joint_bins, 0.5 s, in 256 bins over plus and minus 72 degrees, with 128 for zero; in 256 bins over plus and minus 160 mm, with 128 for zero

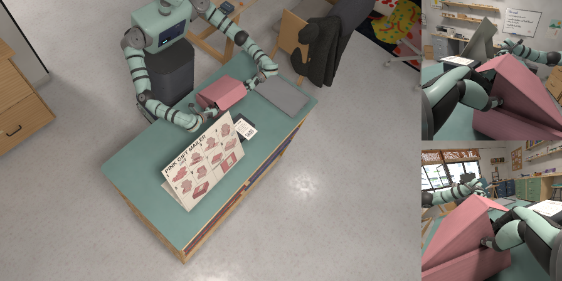R joints 69 38 -29 58 148 -94 16, 602 -97 906, -57 63 -53, 68 72 13, 4, tips 14 29 105, 16 46 106, 3 45 107. L joints 73 35 -27 50 150 -102 15, 607 96 908, -60 -59 -53, -63 76 -13, 4, tips 15 -28 105, 18 -43 106, 4 -46 105. Torso joints 153. Base. Camera 1217 -752 2239, -31 34 -89, 66 75 5

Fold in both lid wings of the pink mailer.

128 127 128 127 128 128 127 0 127 128 128 128 128 128 128 128 127 128 127 128 126 128 128 127 0 128 128 128 128 128 128 128 125 130 128 128 128 128
